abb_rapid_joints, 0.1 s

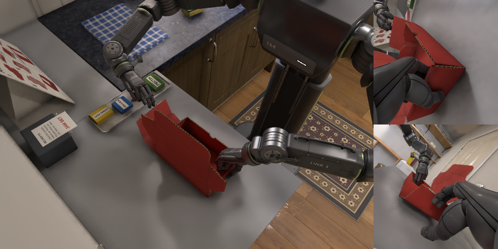R joints 54 62 -66 78 154 -64 -95, 517 -247 64, 11 60 -79, 14 78 61, 46, tips 13 10 104, 20 69 105, 6 69 105, -8 34 55, -18 32 50. L joints 72 48 -85 111 69 -49 -32, 512 96 30, 42 12 -90, -3 99 12, 5, tips 12 -31 103, 19 -49 104, 5 -48 103, -9 -37 46, -19 -35 43. Torso joints 748. Base. Camera 886 275 841, -42 -39 -82, -70 71 2
T_ROB_R: MoveAbsJ [53.9,62.2,-65.6,78.0,154.0,-64.5,-95.4], vmax, fine, tool0;
T_ROB_R: g_MoveTo 46.1;
T_ROB_R: Set_thumb [12.8,9.9,104.2];
T_ROB_R: Set_index [19.6,68.6,105.0];
T_ROB_R: Set_middle [5.5,68.5,105.2];
T_ROB_R: Set_ring [-8.4,33.6,55.3];
T_ROB_R: Set_little [-18.0,32.4,50.0];
T_ROB_L: MoveAbsJ [72.3,47.7,-85.1,111.0,69.1,-49.4,-32.4], vmax, fine, tool0;
T_ROB_L: g_MoveTo 5.2;
T_ROB_L: Set_thumb [12.1,-31.0,103.3];
T_ROB_L: Set_index [19.1,-49.1,104.2];
T_ROB_L: Set_middle [5.4,-48.5,103.0];
T_ROB_L: Set_ring [-8.8,-36.6,46.5];
T_ROB_L: Set_little [-18.6,-34.8,42.9];
Set_torso [748.4];
Set_base [0.0,0.0,0.0];

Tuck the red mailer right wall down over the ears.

T_ROB_R: MoveAbsJ [49.2,58.7,-59.4,79.7,149.0,-63.1,-92.7], vmax, fine, tool0;
T_ROB_R: g_MoveTo 46.2;
T_ROB_R: Set_thumb [12.9,10.0,104.2];
T_ROB_R: Set_index [19.4,69.2,104.6];
T_ROB_R: Set_middle [5.5,68.9,104.7];
T_ROB_R: Set_ring [-8.4,33.6,54.7];
T_ROB_R: Set_little [-17.3,32.5,49.5];
T_ROB_L: MoveAbsJ [72.2,47.7,-85.2,110.7,69.4,-49.2,-32.8], vmax, fine, tool0;
T_ROB_L: g_MoveTo 0.3;
T_ROB_L: Set_thumb [13.9,-44.7,98.3];
T_ROB_L: Set_index [18.4,-43.7,102.4];
T_ROB_L: Set_middle [5.1,-44.3,101.1];
T_ROB_L: Set_ring [-8.1,-36.1,47.1];
T_ROB_L: Set_little [-17.9,-34.9,43.5];
